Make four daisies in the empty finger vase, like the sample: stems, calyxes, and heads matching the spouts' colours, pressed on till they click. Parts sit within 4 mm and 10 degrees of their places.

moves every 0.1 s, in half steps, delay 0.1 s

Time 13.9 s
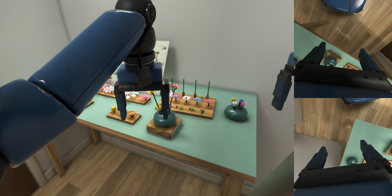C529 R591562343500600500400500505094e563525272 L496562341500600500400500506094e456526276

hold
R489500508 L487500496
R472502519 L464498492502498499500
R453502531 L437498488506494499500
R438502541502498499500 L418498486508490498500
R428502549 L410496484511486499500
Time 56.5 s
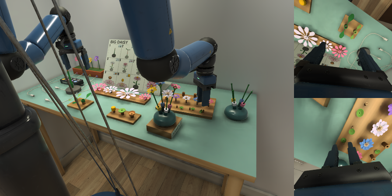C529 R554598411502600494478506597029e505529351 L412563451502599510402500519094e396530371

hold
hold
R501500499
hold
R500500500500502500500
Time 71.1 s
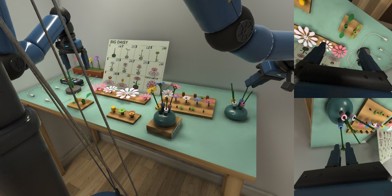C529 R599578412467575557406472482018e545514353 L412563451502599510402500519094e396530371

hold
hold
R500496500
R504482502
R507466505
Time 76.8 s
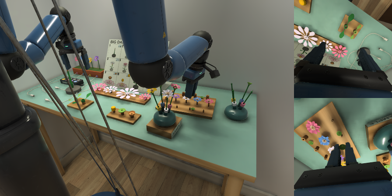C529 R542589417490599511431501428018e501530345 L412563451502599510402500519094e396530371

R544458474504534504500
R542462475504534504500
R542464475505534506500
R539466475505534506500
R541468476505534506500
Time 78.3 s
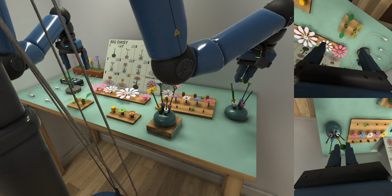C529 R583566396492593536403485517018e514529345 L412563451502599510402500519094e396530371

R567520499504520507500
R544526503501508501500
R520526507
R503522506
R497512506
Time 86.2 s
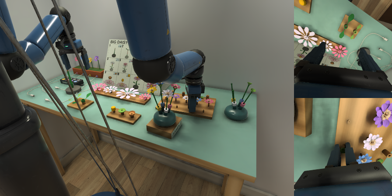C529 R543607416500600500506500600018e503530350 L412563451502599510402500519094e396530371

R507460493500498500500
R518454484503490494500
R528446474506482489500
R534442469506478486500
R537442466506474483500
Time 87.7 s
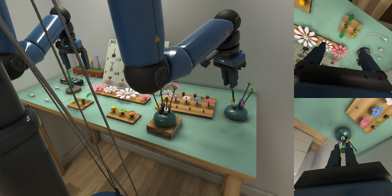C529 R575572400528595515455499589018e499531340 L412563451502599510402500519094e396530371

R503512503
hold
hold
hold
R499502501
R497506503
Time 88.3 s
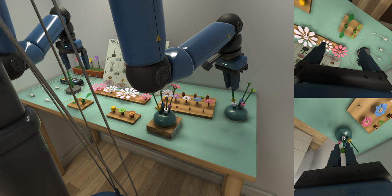C529 R577575400528595515455499589018e500531341 L412563451502599510402500519094e396530371

R499506501
R501506501
R501508501
R501510501
hold
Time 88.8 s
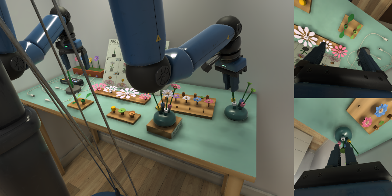C529 R577576401528595515455499589018e500531341 L412563451502599510402500519094e396530371

hold
hold
R503504500
R504508502500500500512
hold
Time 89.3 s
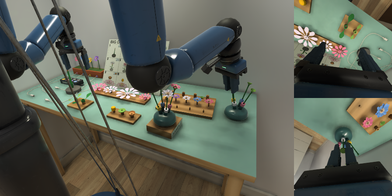C529 R577578401528595515455499589018e500531341 L412563451502599510402500519094e396530371

hold
hold
R499496499
R494480497
R489466497
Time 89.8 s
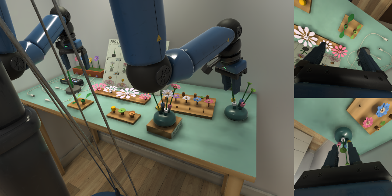C529 R577578401528595515455499589030e500531341 L412563451502599510402500519094e396530371

R484466512499502501500
R479476533498506504500
R470492562500512508500
R465512583499516514500
R467536592498520518500
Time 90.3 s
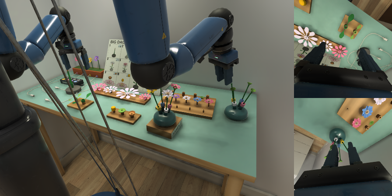C529 R571572410524596513461498592030e502530344 L412563451502599510402500519094e396530371

R470554589498524521500
R474564584496524520500
R477568578495524518500
R477570573496520517500
R480566564498516513500
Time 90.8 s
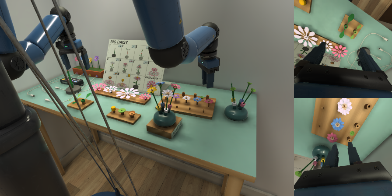C529 R563588434509600504482497598030e513525363 L412563451502599510402500519094e396530371

R487556542498510507500
R493542520
R498522504
R500506500
hold
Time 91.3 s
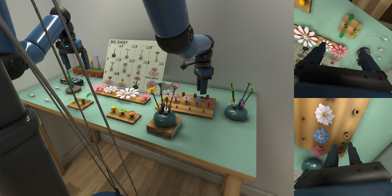C529 R561600442504600503488498599030e518519375 L412563451502599510402500519094e396530371

hold
R501510499
R500522497
R499526499
R500526500
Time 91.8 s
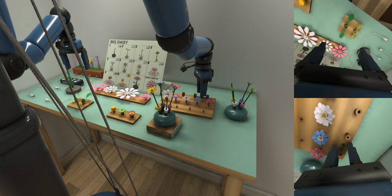C529 R561603441504600503488498599030e518519375 L412563451502599510402500519094e396530371

R500526500
R500522500
R500512500
R500504500
hold
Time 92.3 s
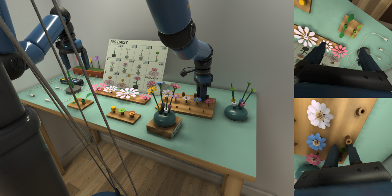C529 R561608442504600503488498599030e520517378 L412563451502599510402500519094e396530371

R500500500500500500495
hold
hold
R500498500500500500495
hold
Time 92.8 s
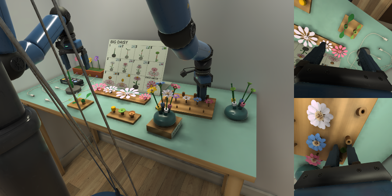C529 R561608442504600503488498599022e520517378 L412563451502599510402500519094e396530371

R499500499500500500495
hold
R499500499500500500495
hold
R500500500
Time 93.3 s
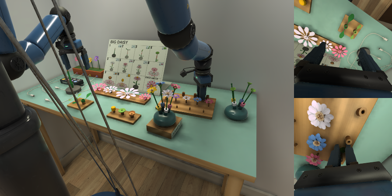C529 R561608442504600503488498599018e520517378 L412563451502599510402500519094e396530371

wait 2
R500476500
R501454499
R503450494500498500500
R506454489499494499500
R515446478493486495500
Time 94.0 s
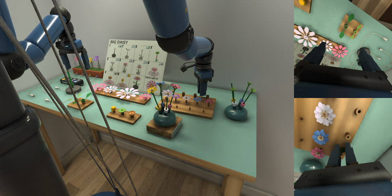C529 R561601441504600503488497599018e518519374 L412563451502599510402500519094e396530371

R523436466488478492500
R527432462483474491500
R529436460481470491500
R534440461479470492500
R539444459479470495500
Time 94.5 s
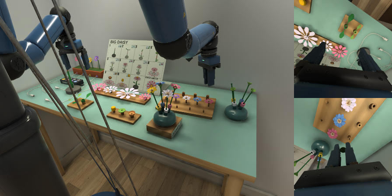C529 R567584433512599494467510594018e516522369 L412563451502599510402500519094e396530371

R545448454479472498500
R548456451479476498500
R543472458485482498500
R535488468492490500500
R521506478
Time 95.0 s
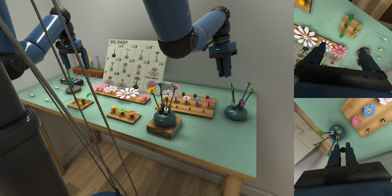C529 R579571421518596480447527580018e520521369 L412563451502599510402500519094e396530371

R508518488
R500516494
hold
hold
hold
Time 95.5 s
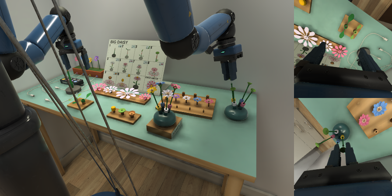C529 R581574417518596479446528579018e520521368 L412563451502599510402500519094e396530371

R501502501
R503504500
R503506500
R501506499
R500508497
R500510497
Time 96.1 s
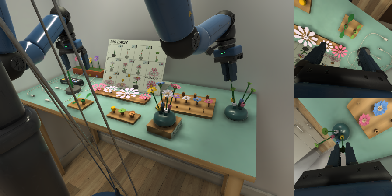C529 R582575417518596479446528579018e521521368 L412563451502599510402500519094e396530371

hold
hold
hold
R500504497
R502508496500500500511
hold
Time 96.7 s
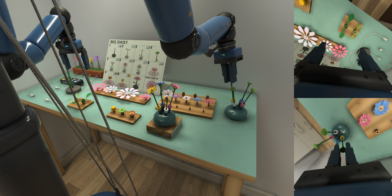C529 R582577417518596479446528579018e521521368 L412563451502599510402500519094e396530371

hold
hold
hold
hold
R500496500
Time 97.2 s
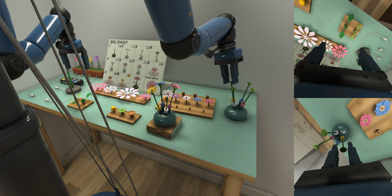C529 R582578416518596479446528579029e521521367 L412563451502599510402500519094e396530371

R497482506
R492468510
R477466510501504499500
R460476512504508499506
R440496517509518498500
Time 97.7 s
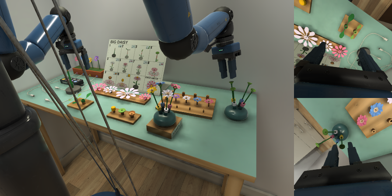C529 R579572418518596480447527581029e520522368 L412563451502599510402500519094e396530371

R425514522513526499513
R425530522516530499500
R432540524517532498507
R441546524518534499500
R445548526517534501500
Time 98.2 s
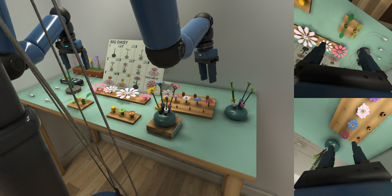C529 R560578425516598488471516594049e511525363 L412563451502599510402500519094e396530371

R442552526515532502500
R441554527517532501500
R441554527515528502500
R447550524511522503500
R465542515507512502500
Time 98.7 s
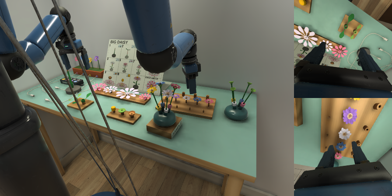C529 R544593432513599498499502600049e505527360 L412563451502599510402500519094e396530371

R485532508
R496518501
hold
hold
hold
hold
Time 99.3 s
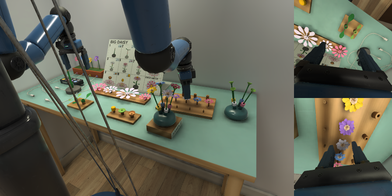C529 R541599434512599500503500600049e504527360 L412563451502599510402500519094e396530371

R500510500
R501522501
R501526501
R500522500
R500512500
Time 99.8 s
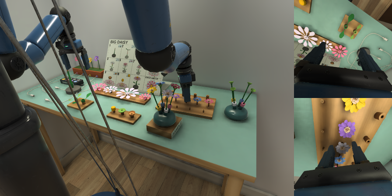C529 R541603434512599500503500600049e505527361 L412563451502599510402500519094e396530371

hold
hold
R499500499500500500497
hold
hold
R500498500500500500496
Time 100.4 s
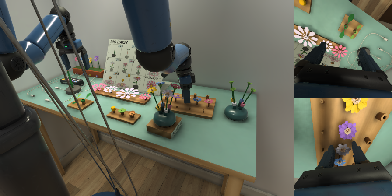C529 R541604434512599500503500600049e505527362 L412563451502599510402500519094e396530371

hold
R501500499500500500497
hold
R500500500500500500497
hold
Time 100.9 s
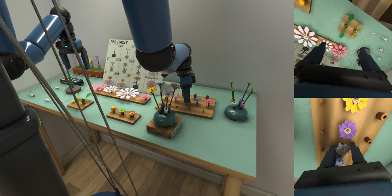C529 R541604434512599500503500600042e505527362 L412563451502599510402500519094e396530371

hold
R500500500500500500497
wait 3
R500480500
R500462497500500500497
R509458486501496499496
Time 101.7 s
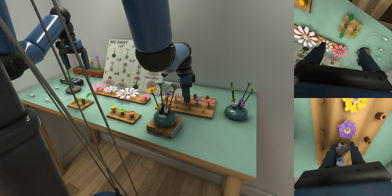C529 R541603434512599500503500600038e505527361 L412563451502599510402500519094e396530371

R520456471502490496508
R529446457505482490500
R536438448506474486508
R536438445505470485500
R538440449504468483500
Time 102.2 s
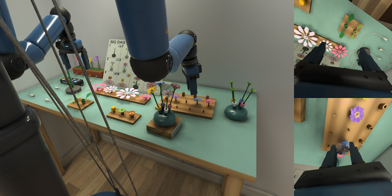C529 R547588425518598505489496599037e501530350 L412563451502599510402500519094e396530371

R543444452504468483500
R549448456502468482500
R559452455501468480500
R566456453499470482500
R571462454498474483500
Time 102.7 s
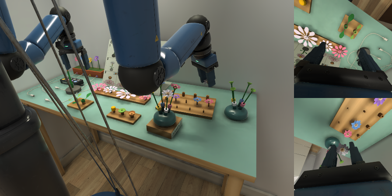C529 R560573412531594516459498591037e496531338 L412563451502599510402500519094e396530371

R573470455498478486500
R557484467498486491500
R539498481499494496500
R522512494
R510518502
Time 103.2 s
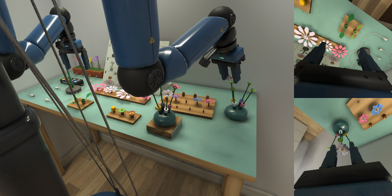C529 R576567402536591521444503583037e496531337 L412563451502599510402500519094e396530371

R501512501
R500502500
hold
hold
R499508499
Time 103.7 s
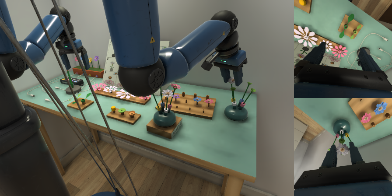C529 R577570402537591521444504583037e497531338 L412563451502599510402500519094e396530371

R499516499
R500518497
R501516499
R503512500
R503510500
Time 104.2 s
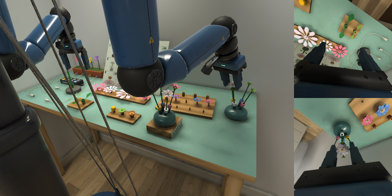C529 R577574401537591521444504583038e496531337 L412563451502599510402500519094e396530371

R501508501500500500508
R501508501
R503506500500500500508
R503506500
hold
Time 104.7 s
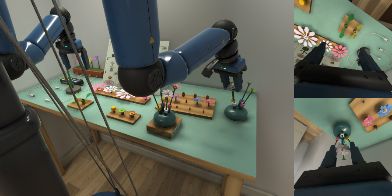C529 R578576402537591521444504583040e496531337 L412563451502599510402500519094e396530371

R500502500500500500508
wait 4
R500500500
R501498499
R503496497
R504496499
hold
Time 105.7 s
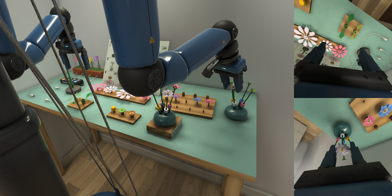C529 R578576401537591521444503583040e496531337 L412563451502599510402500519094e396530371

hold
R499500499
hold
hold
R500502500500500500490
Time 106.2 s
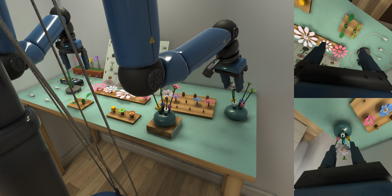C529 R578576401537591521444504583040e496531338 L412563451502599510402500519094e396530371

R501502499500500500510
hold
hold
hold
hold
hold
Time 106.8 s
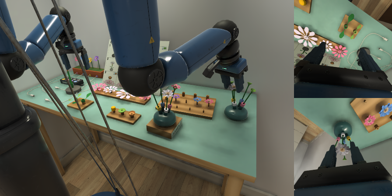C529 R579576401537591521444504583040e496531338 L412563451502599510402500519094e396530371

hold
hold
R499498501
R494484497498500504500
R490470495494500508482
R492476497492500510500
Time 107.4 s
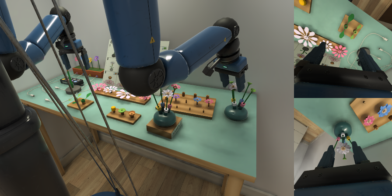C529 R578574401535592520444503583050e497531338 L412563451502599510402500519094e396530371

R494488497495500510460
R499496499494500511460
R500498500494500511465
R501500501495500507500
R501502501
